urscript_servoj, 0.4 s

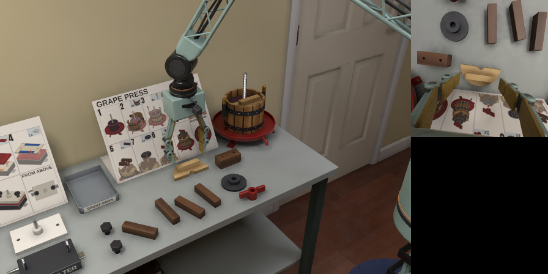R joints -43 54 94 0 32 45, 637 577 844, -1 0 -100, 3 100 0, 110. Torso joints 187. Base. Camera -413 1122 1680, 72 -43 -55, -52 -85 -2
servoj([-0.7582, 0.9469, 1.6415, 0.0059, 0.5581, 0.7806])
rq_move(96)
set_torso([0.187])
set_base([0.000, 0.000, 0.0000])

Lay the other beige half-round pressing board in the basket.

servoj([-0.7581, 0.9639, 1.6419, 0.0087, 0.5397, 0.7782])
